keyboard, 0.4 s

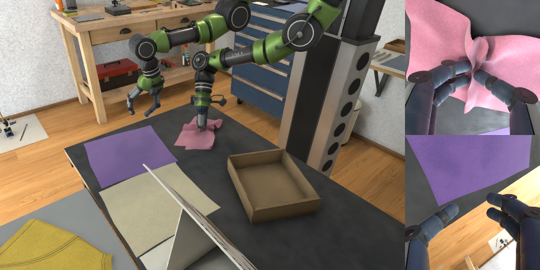R -221 535 906, -41 90 -15, -84 -44 -32, 38, tips 0 -28 145, 12 27 147, -12 26 147. L 2 603 903, -3 100 4, -7 4 -100, 3, tips 0 10 142, 12 -10 144, -12 -10 145. Base. Camera 617, 1 58 82, 100 -1 0

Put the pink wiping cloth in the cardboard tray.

L> r7 x3 thumb 0 -1 0 index 0 1 0 middle 0 1 0
